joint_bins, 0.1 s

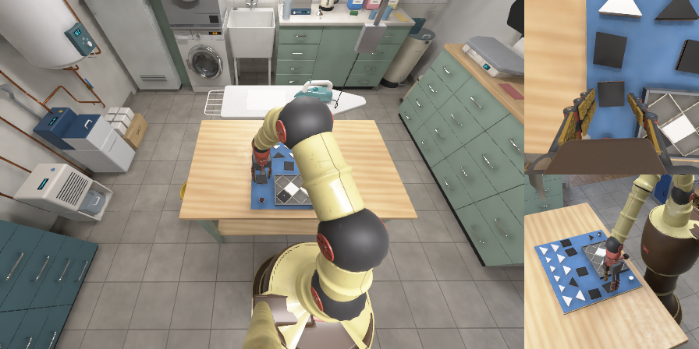R joints -20 23 37 88 0 32 13, 557 193 930, 0 0 -100, 12 -99 0, 67. Torso joints 330. Base. Camera 46 194 1805, 51 0 -86, 0 -100 0

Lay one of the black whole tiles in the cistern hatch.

128 129 128 128 128 127 128 129 128 128 128 128
